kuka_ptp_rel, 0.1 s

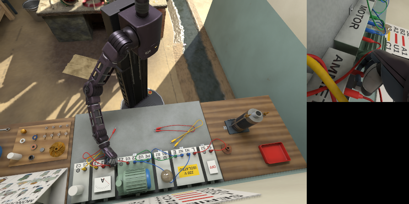R joints -15 44 8 62 9 16 -30, 402 -581 69, 53 -74 -42, 84 53 12, 1, tips 11 30 90, 15 49 92, 5 37 56, -8 36 49, -18 35 45. Torso joints 788. Base. Camera 598 -461 1026, -31 33 -89, 68 73 3

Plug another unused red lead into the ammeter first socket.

PTP_REL {A1 -1.13, A2 -0.45, A3 0.96, A4 1.67, A5 0.01, A6 -0.78, A7 -0.40}
GRIP(21.4)
SET_thumb({thumb_x 0.7, thumb_y -4.1, thumb_z 0.7})
SET_index({index_x 0.0, index_y 2.6, index_z 0.1})
SET_ring({ring_x 0.1, ring_y 1.3, ring_z 0.0})
